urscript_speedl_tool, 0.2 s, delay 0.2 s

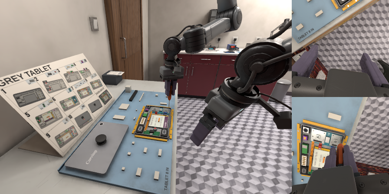R 110 283 579, 0 100 1, 97 0 24, 16. L 167 257 285, -16 96 23, 82 0 58, 94. Base. Camera 395, -1 47 88, 100 1 0

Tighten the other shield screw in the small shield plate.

speedl(in_tool([0.000, 0.000, -0.020, 0.03, 0.03, -0.42]), a=5) # right
rq_move(215) # right
speedl(in_tool([0.000, 0.000, 0.000, 0.00, 0.00, 0.00]), a=5) # left
rq_move(1) # left
set_base([0.000, 0.000, 0.00])
